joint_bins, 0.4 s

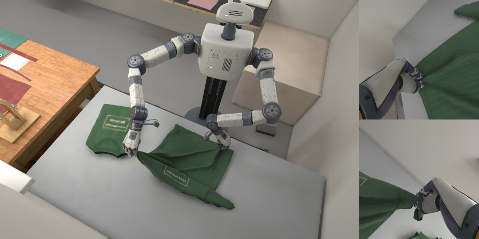R joints 81 48 -86 75 54 -41 41, 756 -325 196, 26 0 -97, 97 2 26, 1, tips 13 36 125, 21 52 126, 3 53 126, -13 48 122, -27 49 109. L joints 77 20 -107 96 58 -105 154, 502 132 34, 1 1 -100, -28 -96 -2, 0, tips 15 -37 125, 21 -51 126, 4 -51 125, -13 -47 122, -28 -49 109. Torso joints 717. Base. Camera 1175 -4 1299, -53 -12 -84, -27 96 4

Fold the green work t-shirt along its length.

133 131 131 132 132 126 123 0 128 128 128 128 128 128 128 128 128 128 128 128 128 128 128 145 134 131 141 130 120 114 0 128 128 128 128 128 128 128 128 128 128 128 128 128 128 128 129 128 128 128
